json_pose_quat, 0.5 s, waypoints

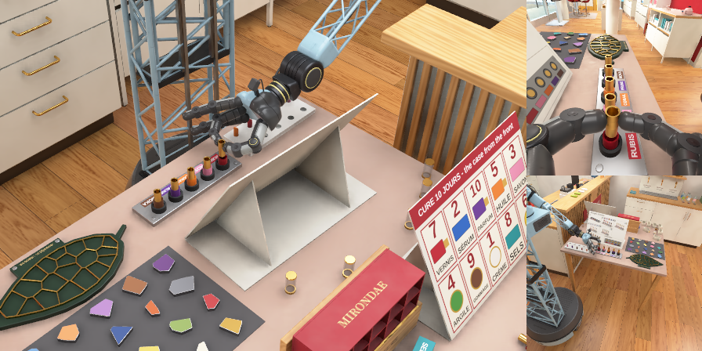R 469 -336 926, -1 -95 -32, -100 2 0, 11, tips 0 -20 158, 30 109 169, 0 14 161, -30 110 168. Base. Camera 1425 -1145 1982, -52 52 -68, 69 72 2
{"arm": {"position": [0.469, -0.336, 0.926], "rotation": [0.414, 0.571, -0.580, 0.408], "gripper": 0.011, "thumb": [0.000, -0.020, 0.158], "index": [0.030, 0.109, 0.169], "middle": [0.000, 0.014, 0.161], "ring": [-0.030, 0.110, 0.168]}, "base": [0.000, 0.000, 0.000]}

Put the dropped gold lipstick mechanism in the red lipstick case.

{"arm": {"position": [0.469, -0.337, 0.905], "rotation": [0.416, 0.570, -0.579, 0.409], "gripper": 0.000, "thumb": [0.000, -0.018, 0.157], "index": [0.030, 0.110, 0.168], "middle": [0.000, 0.011, 0.159]}}
